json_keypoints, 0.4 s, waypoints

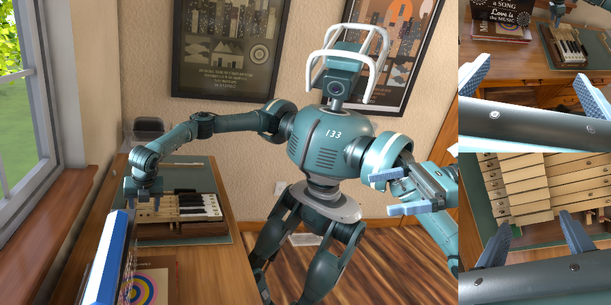R 595 -253 103, -13 -26 -96, -89 46 0, 63. L 299 291 357, 59 -70 -41, -74 -67 9, 110. Base. Camera 919 441 631, -64 -67 -39, -75 65 11
{"right": {"points": [610.5, -222.1, 217.6, 631.8, -271.9, 102.8, 558.1, -233.9, 102.6]}, "left": {"points": [228.7, 375.3, 405.9, 251.0, 247.7, 363.1, 346.9, 334.7, 351.2]}, "base": [0.0, 0.0, 0.000]}

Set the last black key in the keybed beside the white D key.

{"right": {"points": [591.6, -235.1, 232.8, 626.8, -277.9, 118.6, 545.2, -263.7, 118.1]}, "left": {"points": [228.6, 375.3, 406.0, 251.0, 247.7, 363.1, 346.8, 334.7, 351.2]}, "base": [-0.1, -0.1, 0.000]}
